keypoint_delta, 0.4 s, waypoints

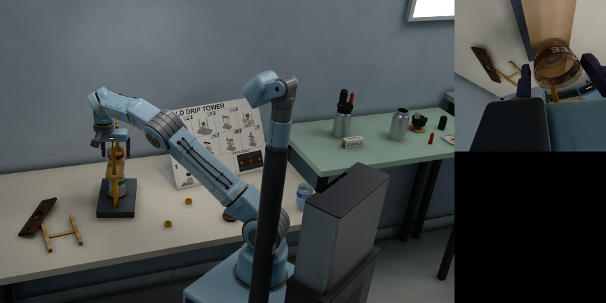R -361 958 1665, 1 100 0, 100 -1 9, 72. Base. Camera 1159, 3 49 87, 100 -6 0

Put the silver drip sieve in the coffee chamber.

R506460501538500502458501494 B500500500
